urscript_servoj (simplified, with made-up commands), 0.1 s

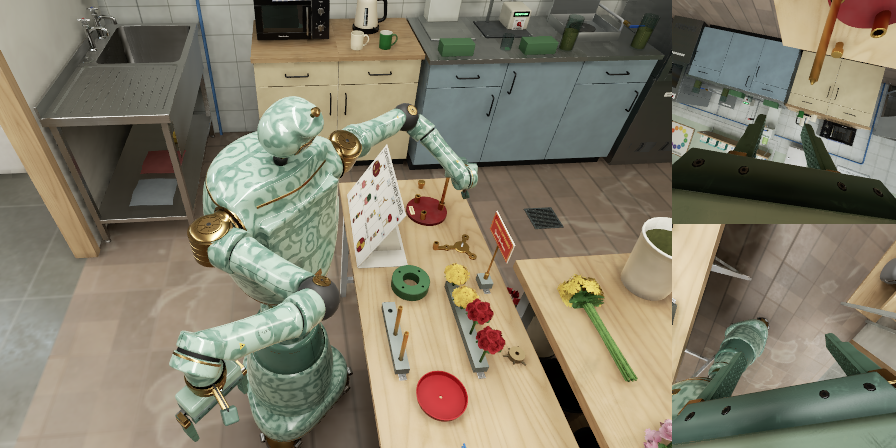R joints 95 -9 67 108 23 145 22, 332 -485 1242, 0 0 -100, 0 -100 0, 110. L joints 69 90 -100 88 77 -121 -2, 207 759 1065, -45 80 -40, -85 -53 -9, 50. Torso joints 440. Base. Camera 736 -646 2118, -45 56 -70, 77 64 2
right: servoj([1.6506, -0.1644, 1.1720, 1.8783, 0.4046, 2.5315, 0.3838])
right: rq_move(0)
left: servoj([1.2112, 1.5781, -1.7378, 1.5440, 1.3487, -2.1063, -0.0291])
left: rq_move(140)
set_torso([0.440])
set_base([0.000, 0.000, 0.0000])

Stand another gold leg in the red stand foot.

right: servoj([1.6510, -0.1640, 1.1724, 1.8773, 0.4044, 2.5318, 0.3840])
left: servoj([1.2945, 1.5422, -1.6311, 1.4934, 1.4768, -2.2594, -0.0324])
